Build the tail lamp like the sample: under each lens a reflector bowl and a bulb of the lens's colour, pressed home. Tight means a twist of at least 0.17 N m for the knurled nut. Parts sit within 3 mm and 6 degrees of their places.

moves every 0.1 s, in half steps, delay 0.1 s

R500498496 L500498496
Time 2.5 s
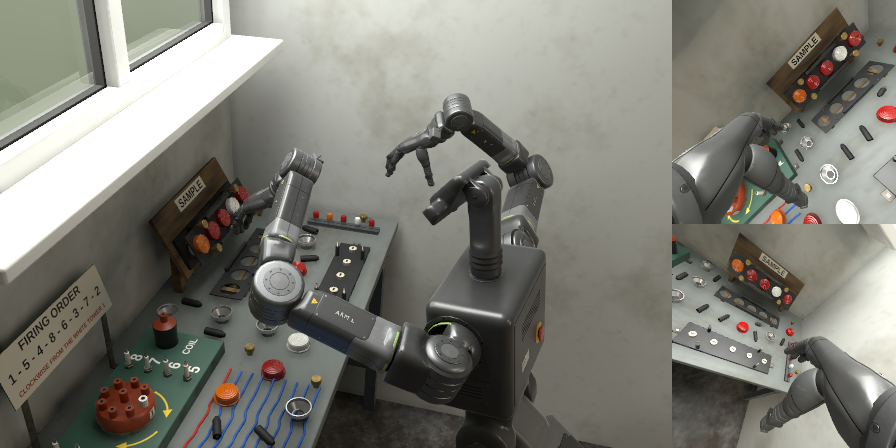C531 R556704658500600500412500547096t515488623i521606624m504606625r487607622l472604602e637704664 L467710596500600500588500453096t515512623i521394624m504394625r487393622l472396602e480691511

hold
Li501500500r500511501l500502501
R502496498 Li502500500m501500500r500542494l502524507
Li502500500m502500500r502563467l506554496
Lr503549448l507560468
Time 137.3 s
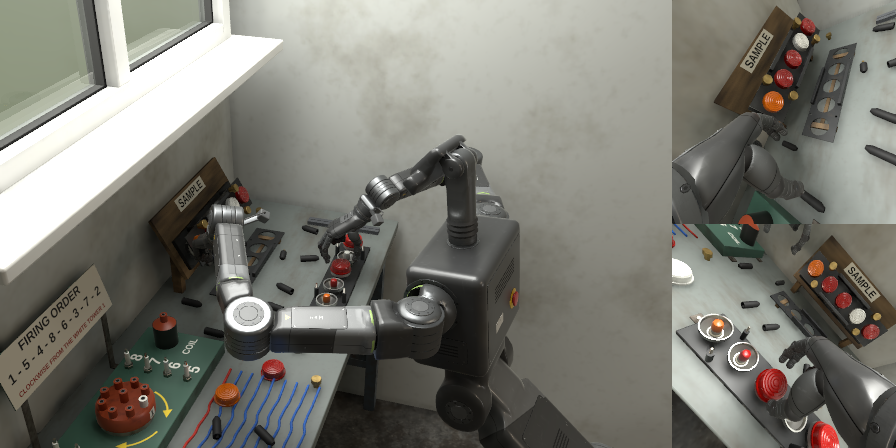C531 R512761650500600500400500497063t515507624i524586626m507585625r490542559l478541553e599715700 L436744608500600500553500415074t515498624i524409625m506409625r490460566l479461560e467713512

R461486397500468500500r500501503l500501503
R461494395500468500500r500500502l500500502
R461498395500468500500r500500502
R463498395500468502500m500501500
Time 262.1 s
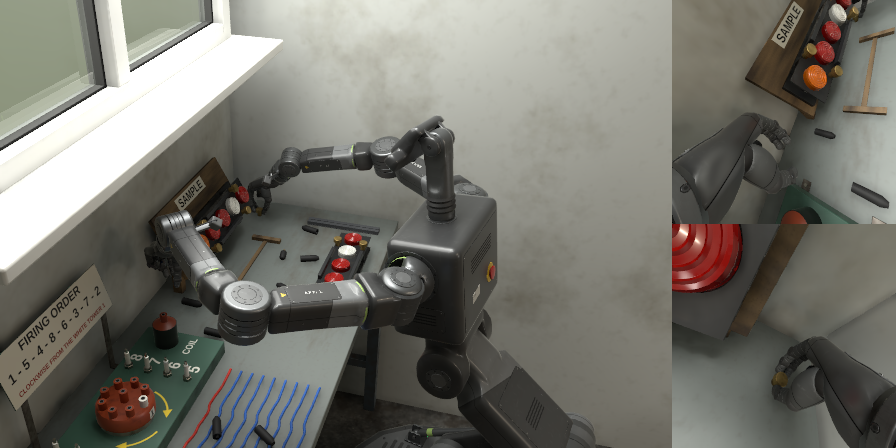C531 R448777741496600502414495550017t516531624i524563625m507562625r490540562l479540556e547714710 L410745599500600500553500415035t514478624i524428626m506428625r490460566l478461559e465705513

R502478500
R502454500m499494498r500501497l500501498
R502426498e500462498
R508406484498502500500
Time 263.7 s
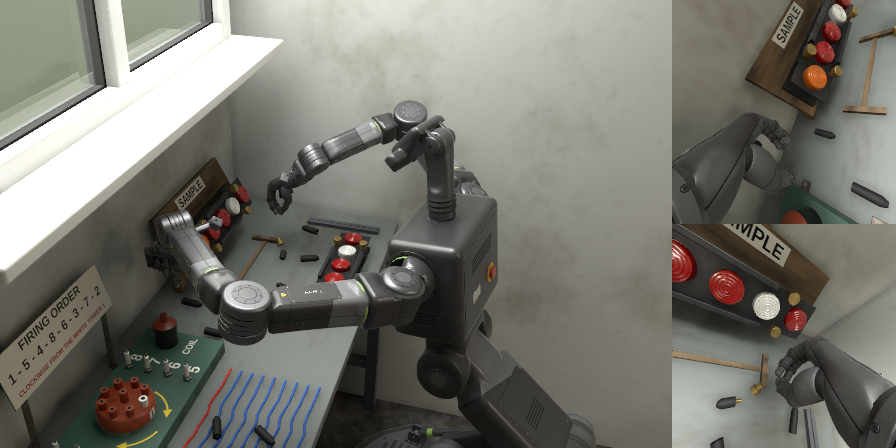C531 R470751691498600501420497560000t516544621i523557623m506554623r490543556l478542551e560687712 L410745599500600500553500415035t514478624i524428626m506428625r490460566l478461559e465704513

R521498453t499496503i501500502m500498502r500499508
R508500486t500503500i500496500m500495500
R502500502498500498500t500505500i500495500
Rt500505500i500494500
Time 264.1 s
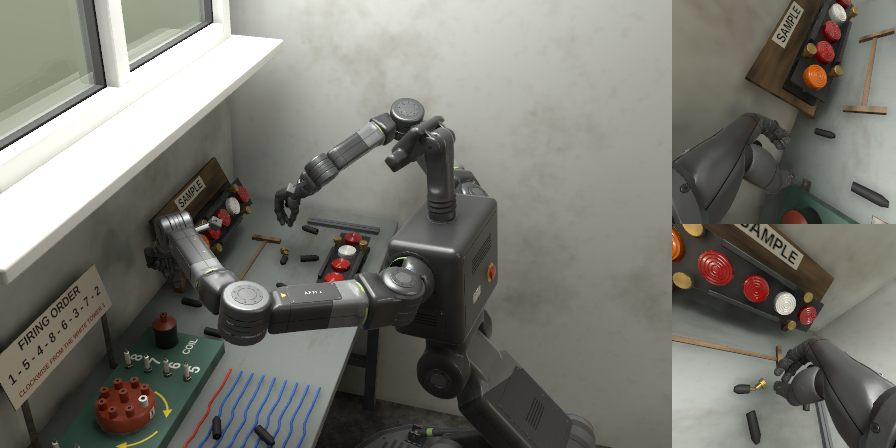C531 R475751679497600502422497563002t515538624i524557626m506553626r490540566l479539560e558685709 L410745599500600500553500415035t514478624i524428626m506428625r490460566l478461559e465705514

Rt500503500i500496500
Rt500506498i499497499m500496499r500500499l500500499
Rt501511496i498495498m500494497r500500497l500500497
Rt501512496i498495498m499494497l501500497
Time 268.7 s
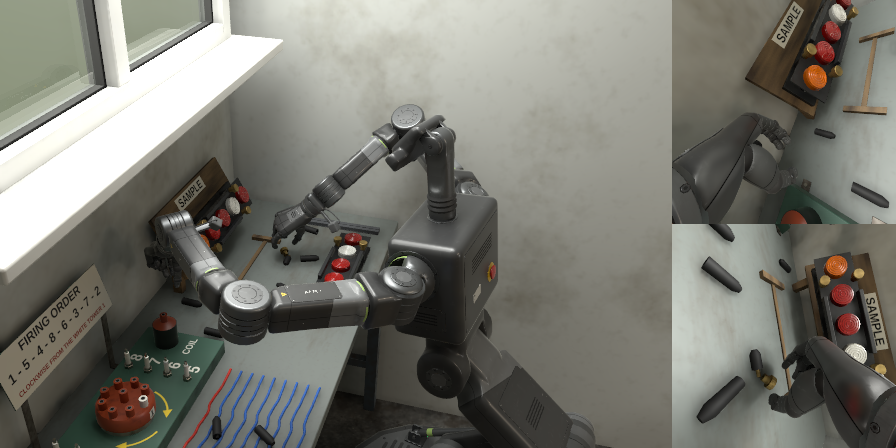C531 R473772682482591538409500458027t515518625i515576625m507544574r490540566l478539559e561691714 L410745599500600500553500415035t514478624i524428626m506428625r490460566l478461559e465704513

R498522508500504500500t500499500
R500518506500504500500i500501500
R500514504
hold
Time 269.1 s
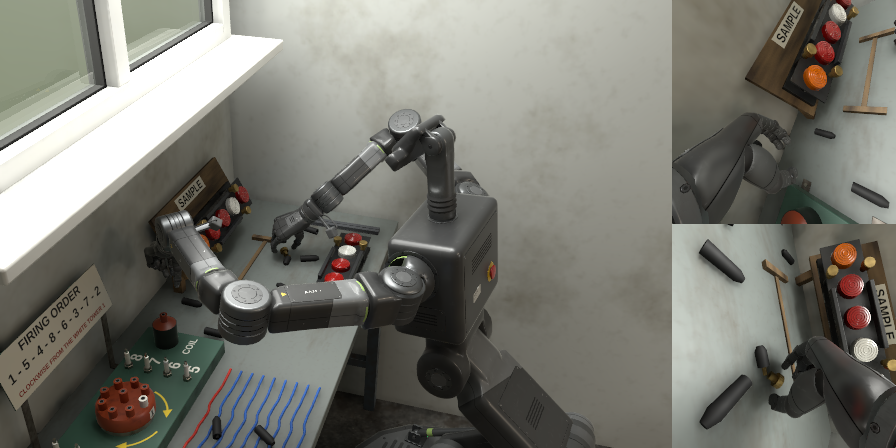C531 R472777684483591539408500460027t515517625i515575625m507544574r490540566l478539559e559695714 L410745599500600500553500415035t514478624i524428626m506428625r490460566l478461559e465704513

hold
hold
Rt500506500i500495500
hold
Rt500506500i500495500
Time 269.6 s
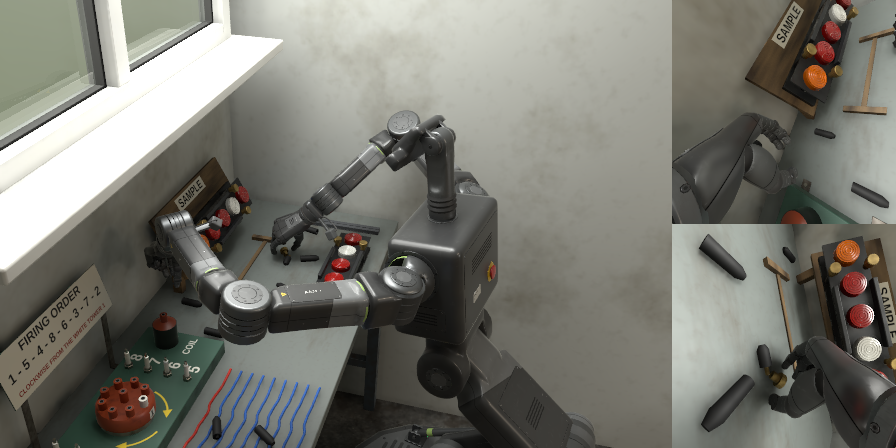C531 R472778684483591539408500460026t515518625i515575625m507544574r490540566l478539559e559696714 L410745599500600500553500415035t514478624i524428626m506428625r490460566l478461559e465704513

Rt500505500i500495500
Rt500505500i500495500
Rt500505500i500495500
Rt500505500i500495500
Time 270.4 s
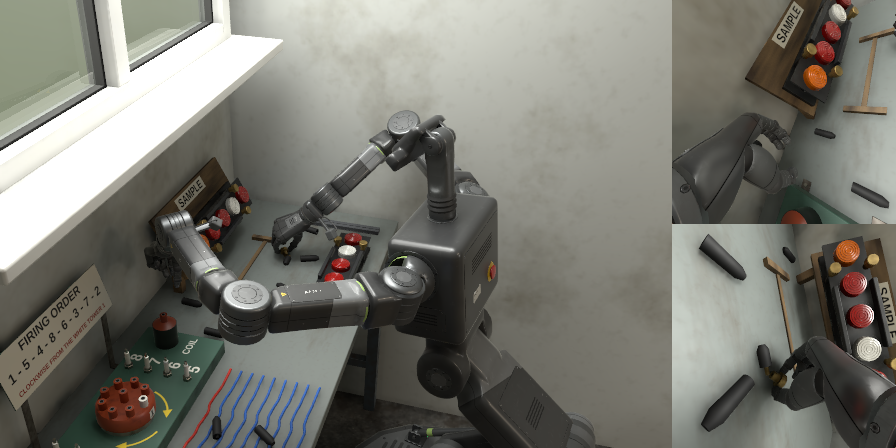C531 R472778684483591539408500460010t515529625i515565626m507544574r490540566l478539559e559696714 L410745599500600500553500415035t514478624i524428626m506428625r490460566l478461559e465704513

Rt501512496i502489496r500500497
Rm500500497l501500497
Rt501512497i502488497m500500497r500500497
Rm500500497r500500497l501500498
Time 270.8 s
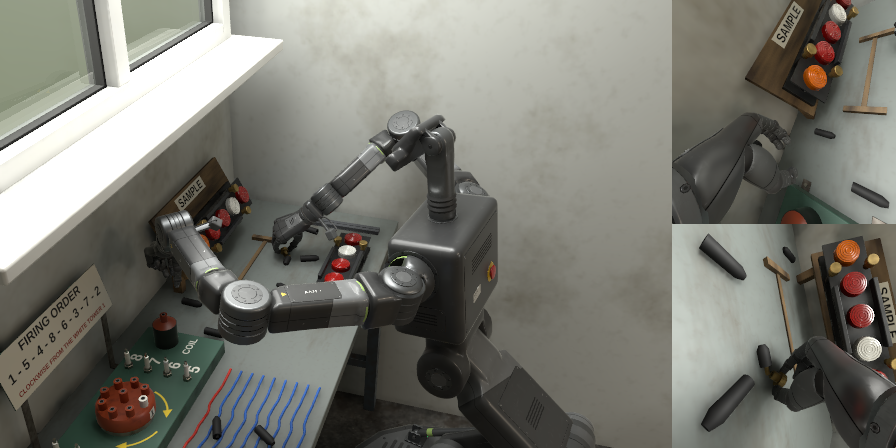C531 R472778684483591539408500460008t515530624i515564625m507544571r490540563l479539557e559696714 L410745599500600500553500415035t514478624i524428626m506428625r490460566l478461559e465704513

Rm500500497r500500497l500500498
hold
Rm500500497r500501497l500500498
hold
R502496500m500500497r500501497l500501498
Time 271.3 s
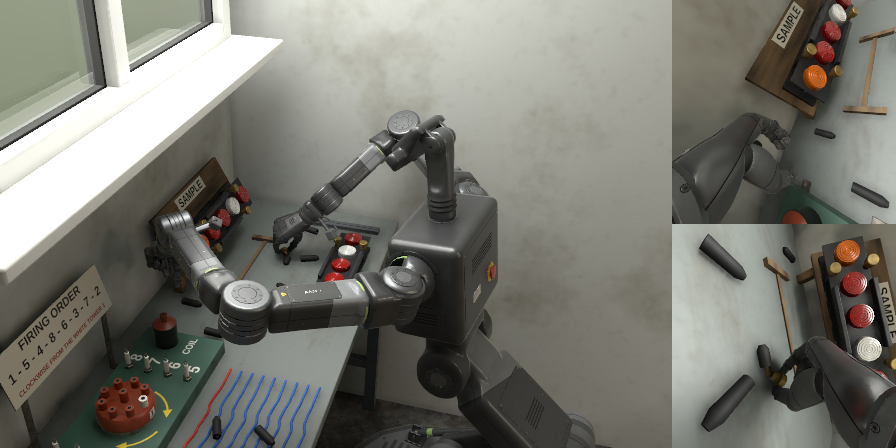C531 R472778684483591539408500460008t515530624i516564625m507544566r490540559l479540553e559696714 L410745599500600500553500415035t514478624i524428626m506428625r490460566l478461559e465704513

R502488500
R502476498500502500500m500501498r500501498l500501499
R496466484498510500500
R489462466498518500500
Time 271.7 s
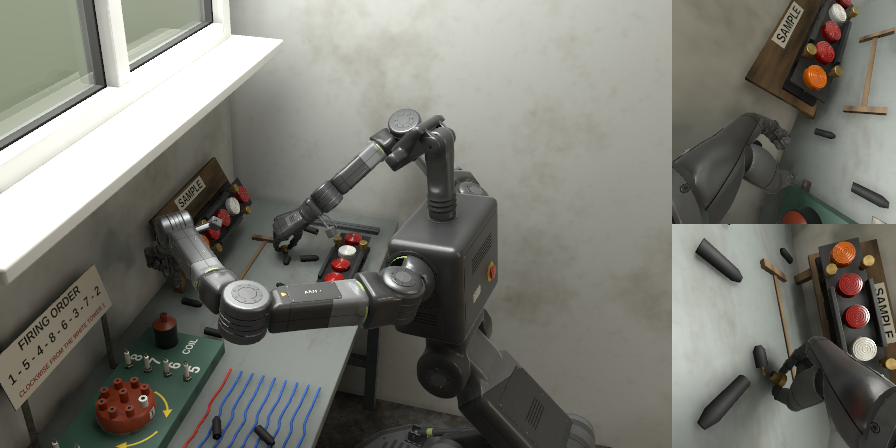C531 R472775684484591539408500462009t515530624i516564625m507545564r490541556l478541552e560695714 L410745599500600500553500415035t514478624i524428626m506428625r490460566l478461559e465704513

R482472445498528500500r500502499l500501499
R476484433498534500500e427490454
R474496425498538500500e414494439
R474496427500538500500
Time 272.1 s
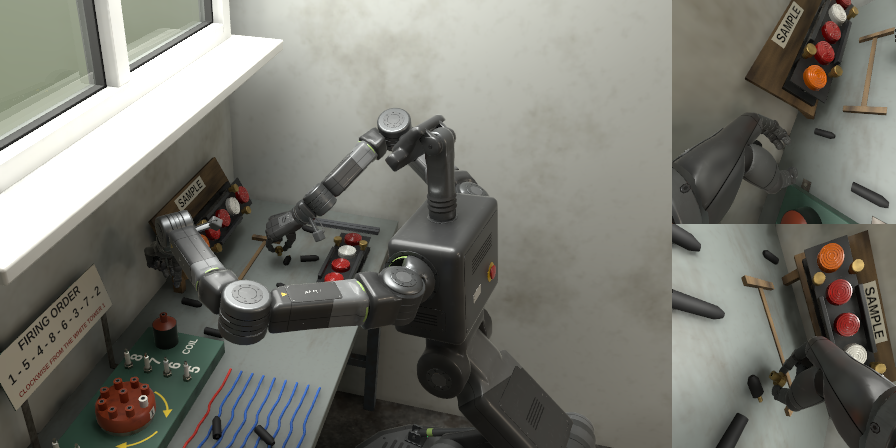C531 R468771672492591540402500481009t515530624i516564625m507545563r490543555l478542551e550692708 L410745599500600500553500415035t514478624i524428626m506428625r490460566l478461559e465704513

R476498427500538500500
R476502427502538500500
R476510431502538500500
R480518437504534500500
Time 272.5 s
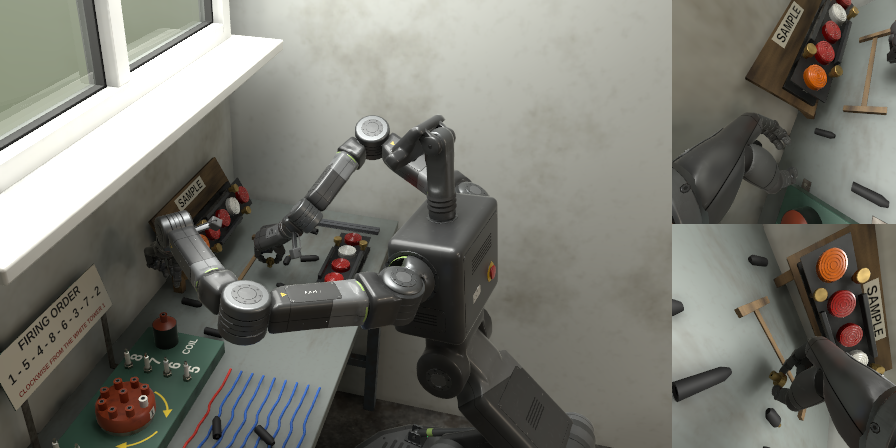C531 R463771657503591541400500508009t515530624i516564625m507545563r490543555l478542551e534692694 L410745599500600500553500415035t514478624i524428626m506428625r490460566l478461559e465704513

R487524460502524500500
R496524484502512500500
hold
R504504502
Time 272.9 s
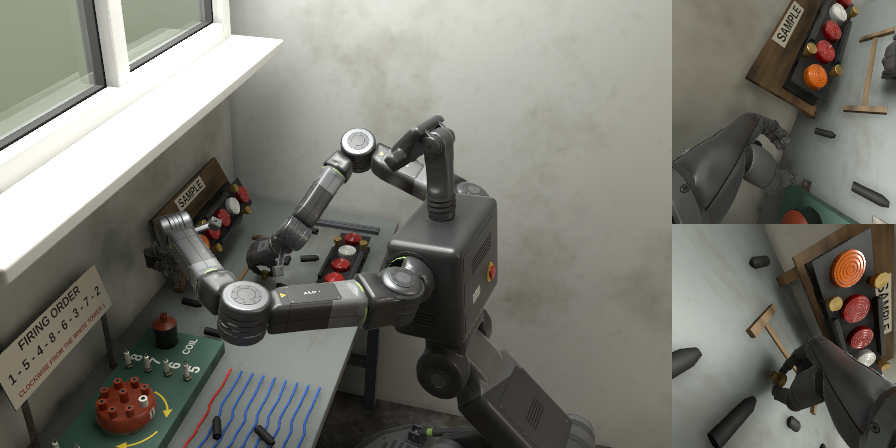C531 R461776650510591541403500523008t515531624i516563625m507545563r490543555l478542551e524696682 L410745599500600500553500415035t514478624i524428626m506428625r490460566l478461559e465704514

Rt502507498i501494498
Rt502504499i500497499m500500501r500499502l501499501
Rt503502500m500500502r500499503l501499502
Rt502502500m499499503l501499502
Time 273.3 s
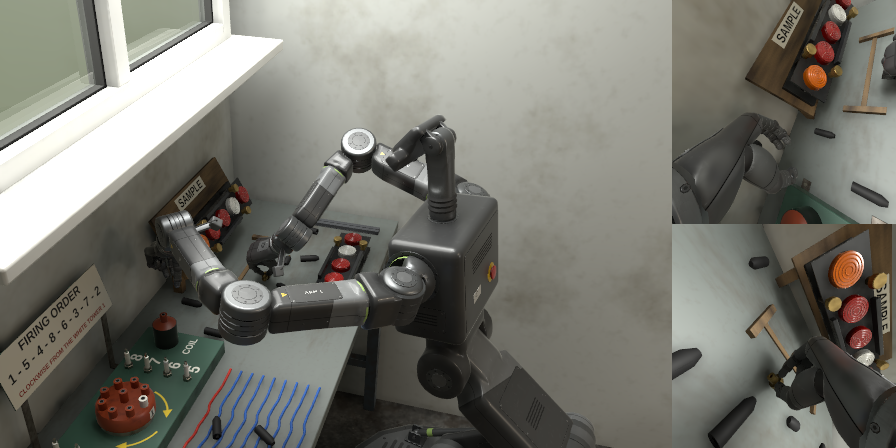C531 R460776650509591541403500522000t514536623i516558624m507545564r490543557l478541551e524696682 L410745599500600500553500415035t514478624i524428626m506428625r490460566l478461559e465704514

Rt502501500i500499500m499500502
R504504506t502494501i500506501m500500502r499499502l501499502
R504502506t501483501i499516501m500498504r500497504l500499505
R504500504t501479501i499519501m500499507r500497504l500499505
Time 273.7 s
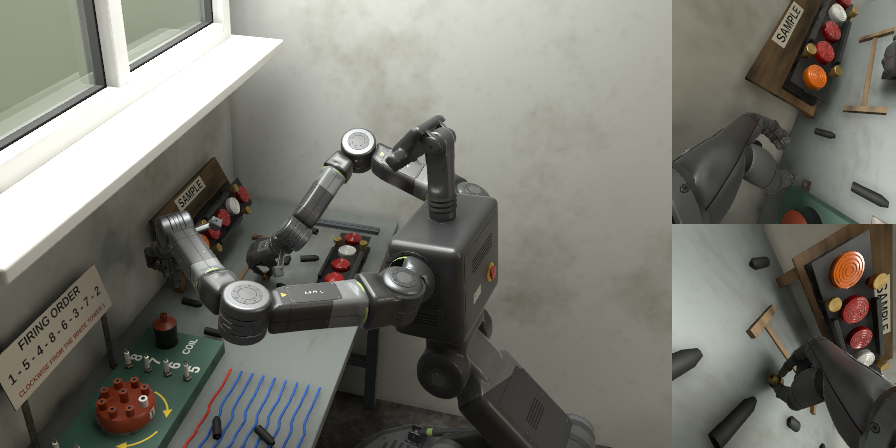C531 R460776650509591541403500522005t514533624i516562624m506544567r490541559l479540554e524696682 L410745599500600500553500415035t514478624i524428626m506428625r490460566l478461559e465704514

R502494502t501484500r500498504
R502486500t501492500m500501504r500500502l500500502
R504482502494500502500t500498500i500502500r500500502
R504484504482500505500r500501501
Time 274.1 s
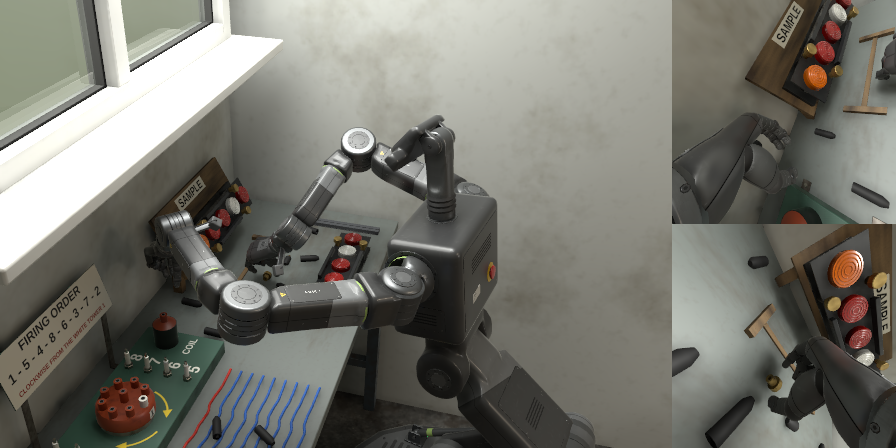C531 R460775650510591541403500522032t515514624i515578625m506543573r490539564l478539559e524696682 L410745599500600500553500415035t514478624i524428626m506428625r490460566l478461559e465704514

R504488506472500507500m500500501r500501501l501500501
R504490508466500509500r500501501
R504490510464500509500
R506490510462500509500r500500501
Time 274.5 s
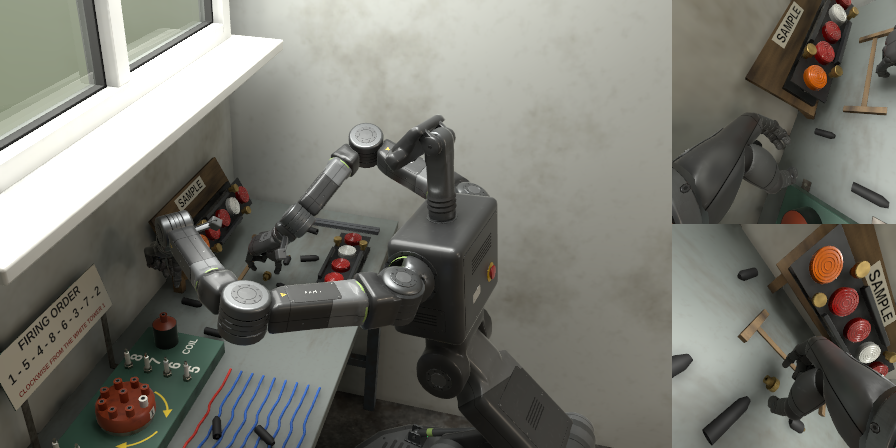C531 R461773651505597522403500522032t515514624i515579625m506543574r490540565l479539560e529696690 L410745599500600500553500415035t514478624i524428626m506428625r490460566l478461559e465704514

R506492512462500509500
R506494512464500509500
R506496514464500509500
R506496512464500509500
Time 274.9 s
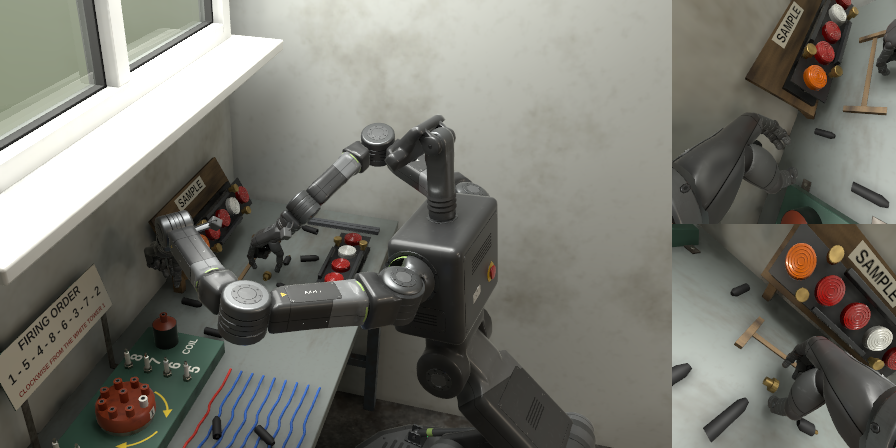C531 R461772652499600496403500522032t515514624i515579625m506543574r490540566l479539560e539700702 L410745599500600500553500415035t514478624i524428626m506428625r490460566l478461559e465704513

R506498514462500509500
R506500514464500509500
R506502514464500509500
R506502512464500509500
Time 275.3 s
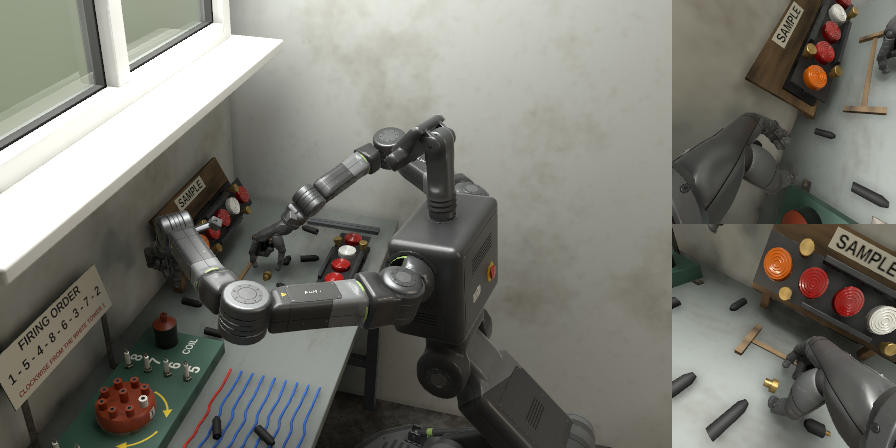C531 R461772654493595471403500522032t515514624i515579625m506543574r490540566l479539560e548707710 L410745599500600500553500415035t514478624i524428626m506428625r490460566l478461559e465704513

R506502514464500509500
R506502514464500509500
R504500512470500507500e528520515
R504500506482500505500e512508506
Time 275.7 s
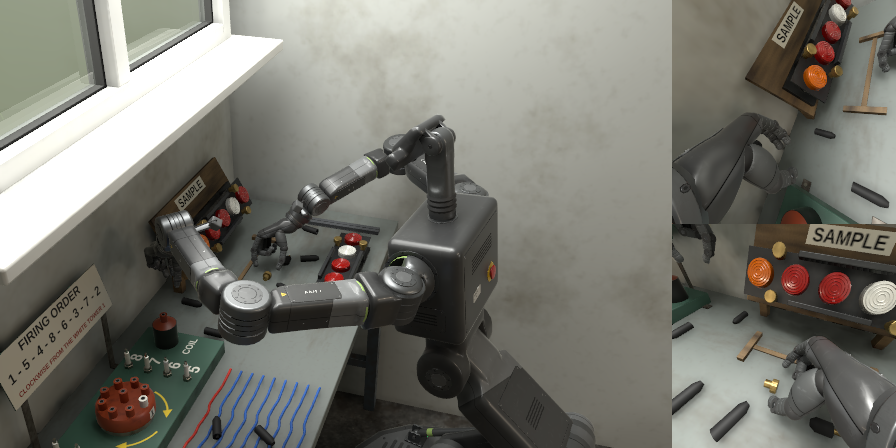C531 R462772655488585448403500522032t515514624i515579625m506543574r490540566l479539560e557714716 L410745599500600500553500415035t514478624i524428626m506428625r490460566l478461559e465704513

hold
hold
hold
R502502498t500502500i500499500
R502506498498500500500t500505500i500495500
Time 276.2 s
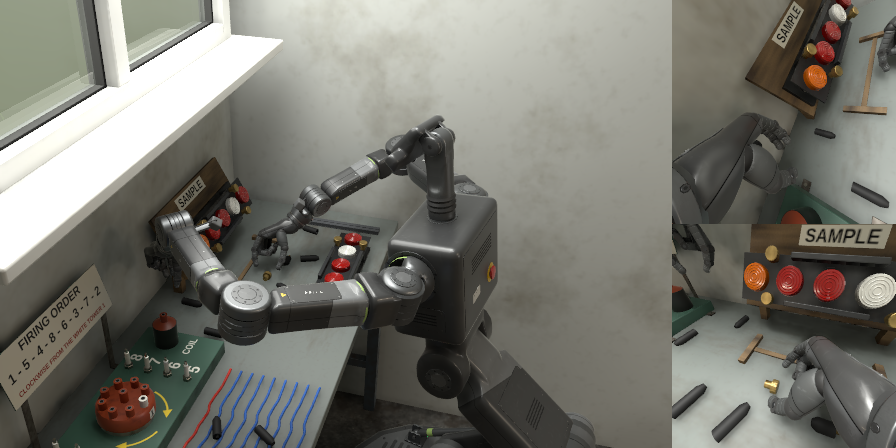C531 R462772656487582444403500522032t515514624i515579625m506543574r490540566l479539560e558715717 L410745599500600500553500415035t514478624i524428626m506428625r490460566l478461559e465704513

R502514494496500500500t500505500
R502520494494500502500t500504500i500495500
R502524492492498502500i500498500
R502522494492498502500t501506499i501494499m500500498r500501498l500500498
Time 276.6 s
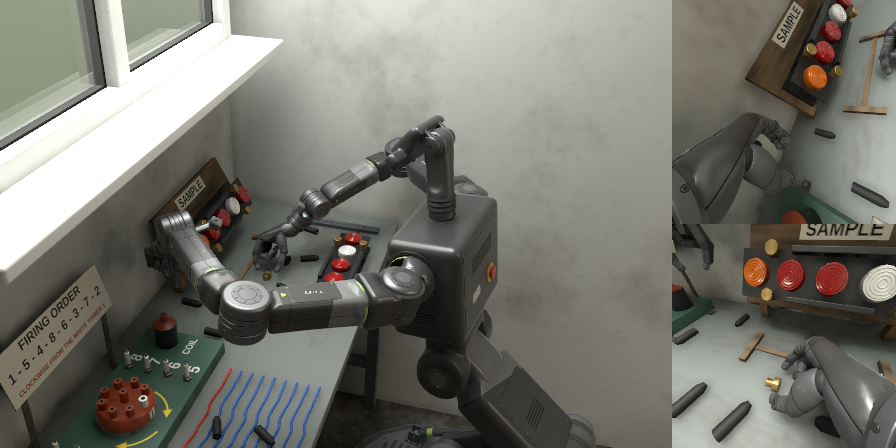C531 R462775655487580442403500522024t515519624i515574625m506543574r490540566l479539560e558717717 L410745599500600500553500415035t514478624i524428626m506428625r490460566l478461559e465704513

R502516494494500502500t500499500i500499500m499500500r500501500l500499500
R502510494496500502500t500503500i500496500m500500499r499500500l500500499
Rt499499501i499502501m500500501r500500501l500500501
R502500498
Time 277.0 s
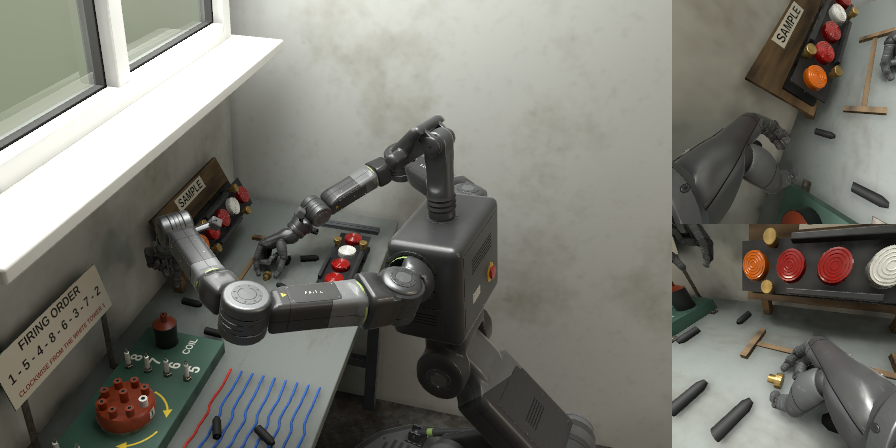C531 R462779653486577438402500522021t515521624i515571625m506543574r490541565l479539559e558721716 L410745599500600500553500415035t514478624i524428626m506428625r490460566l478461559e465705513

Rt500499500
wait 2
Rt500505500i500493500
hold
Rt500505500i500493499
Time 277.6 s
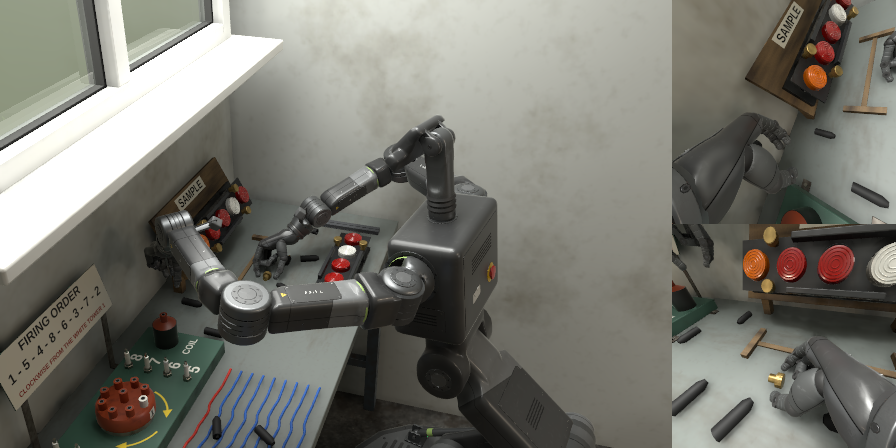C531 R462779653486577438402500521020t515522624i515571626m506543574r490541566l479539560e558721716 L410745599500600500553500415035t514478624i524428626m506428625r490460566l478461559e465705513

Rt500504500i501493500
Rt500504500
Rt500504500i500495500
Rt500503499i500496498
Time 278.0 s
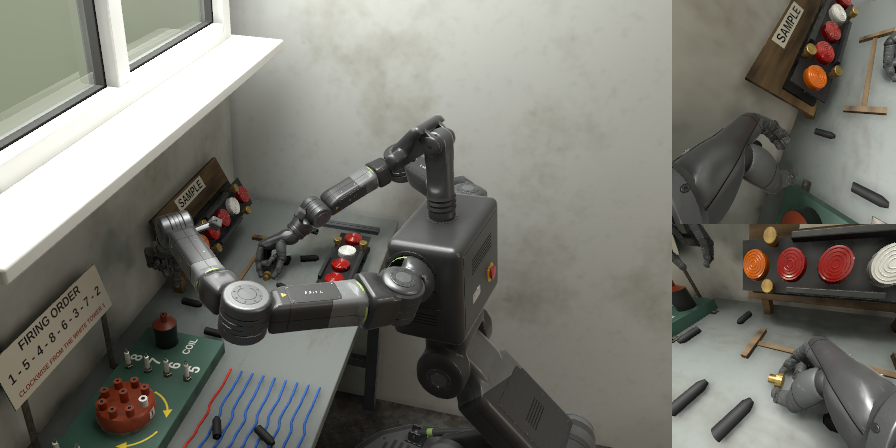C531 R462779653486577438402500521011t515527625i516563626m506543574r490541566l479539560e558721716 L410745599500600500553500415035t514478624i524428626m506428625r490460566l478461559e465705513

Rt501507498i501492497m500500497r500500497l500500498
Rl501500497
Rt501509498m500500497r500500497
Rm500500497r500500497l501501497
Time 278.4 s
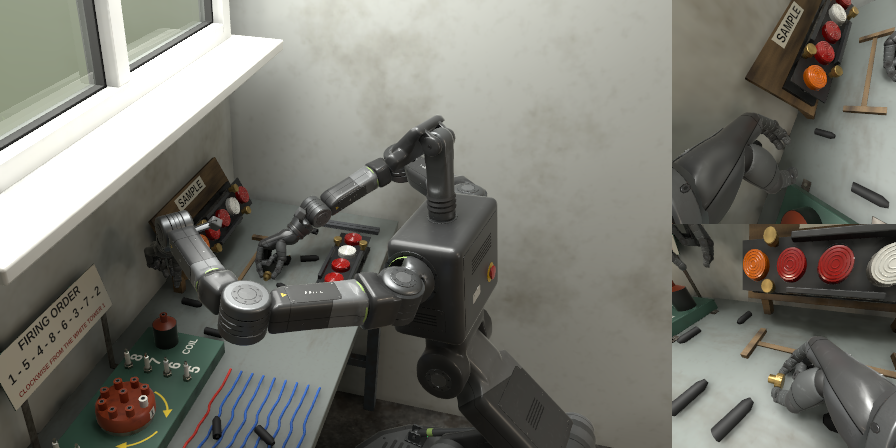C531 R462779653486577438402500521010t515528624i516562625m506544572r490541564l479539558e558721716 L410745599500600500553500415035t514478624i524428626m506428625r490460566l478461559e465705513

Rm500500497
Rt501508498m500500497r500500497l500500498
Rm500500497r500500497l500500498
hold
Rm500500497r499501498l500501498
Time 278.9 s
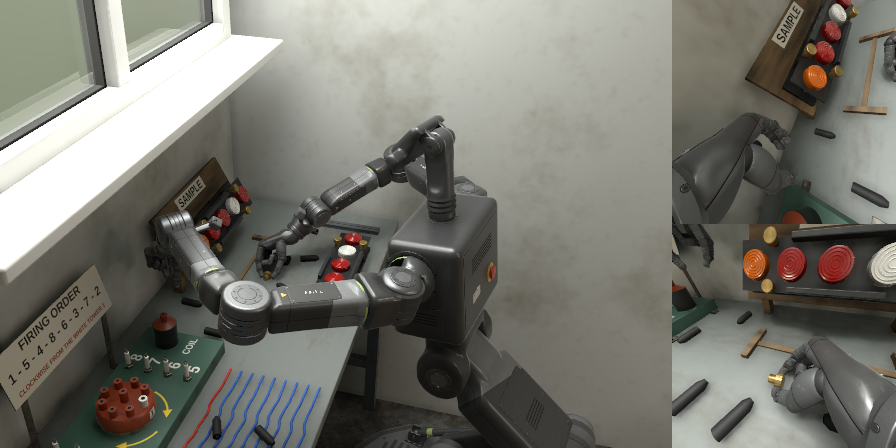C531 R462779653486577438402500521010t515528624i516562625m506544567r491540559l479540554e558721716 L410745599500600500553500415035t514478624i524428626m506428625r490460566l478461559e465704513

R502494498510500498500
R502490496520500499500
R502486494530498499500
R502490494536498497500
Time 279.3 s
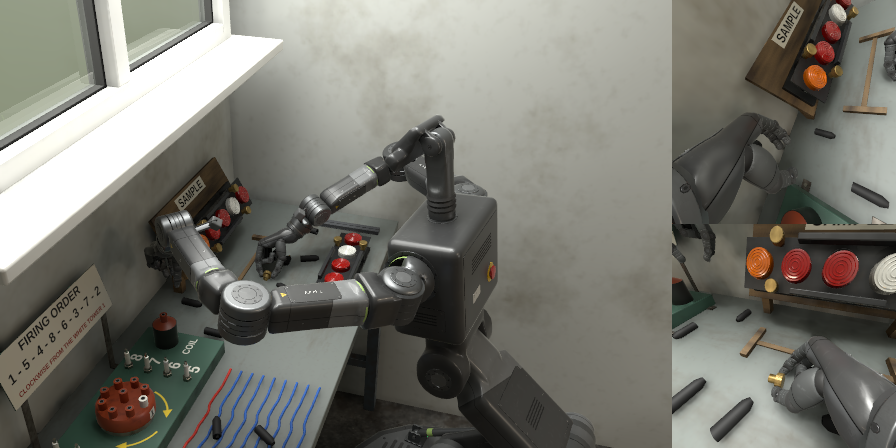C531 R462778653487582445402499521009t515528624i516562625m506544565r490541558l479541552e557720716 L410745599500600500553500415035t514478624i524428626m506428625r490460566l478461559e465704513

R500490494540498497500
R500490492540496495500
R500490494538496495500
R502490492538496497500
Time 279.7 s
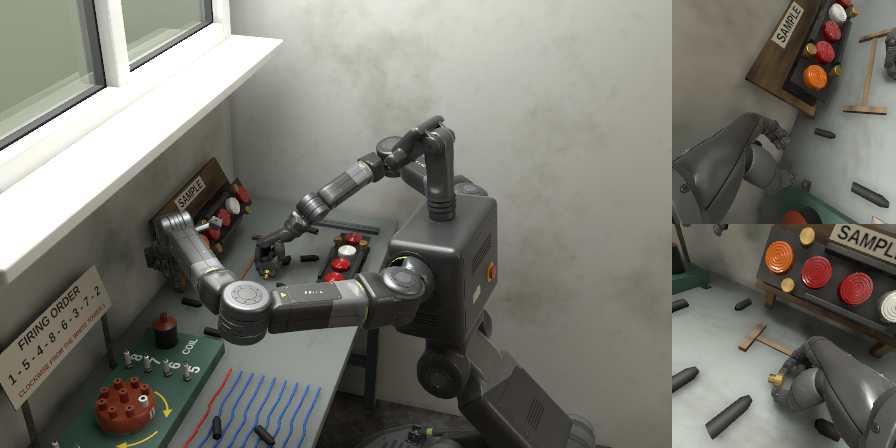C531 R461777653490595469402496518009t515528624i516562625m506544565r490541558l478541552e551715713 L410745599500600500553500415035t514478624i524428626m506428625r490460566l478461559e465705513

R502492492538498497500
R502492494540498495500
R500492494540498495500
R500494492538496495500e455462457
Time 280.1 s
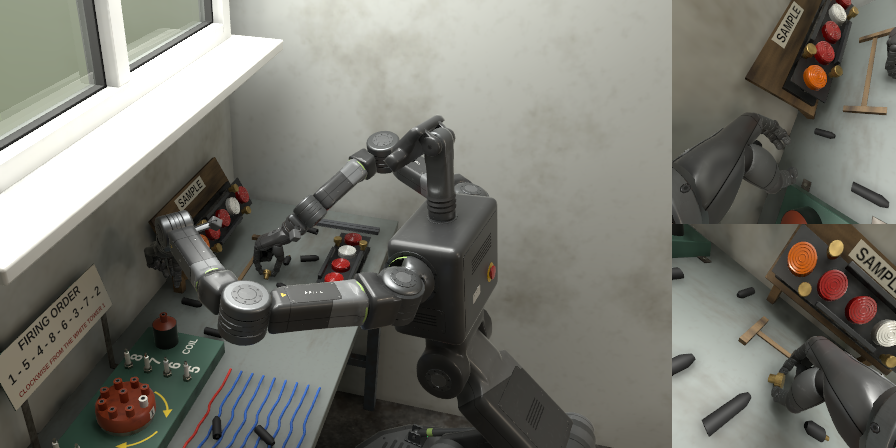C531 R462776653493600496401494515009t515528624i516562625m506544565r490541558l478541552e544709707 L410745599500600500553500415035t514478624i524428626m506428625r490460566l478461559e465704513

R502494492538496495500e455468455
R502496494540496495500e455472451
R502498494540498493500
R500496494538498493500
